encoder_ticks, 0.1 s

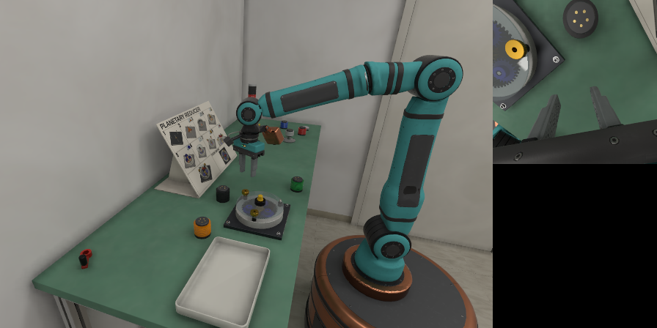R joints -15 -3 112 0 71 126, 593 142 95, -1 1 -100, 93 -36 -1, 44. Camera 282 969 537, 32 -85 -42, -93 -37 4
1880,2016,3320,2054,2858,3480,44

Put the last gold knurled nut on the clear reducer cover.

1953,2036,3313,2049,2842,3345,44
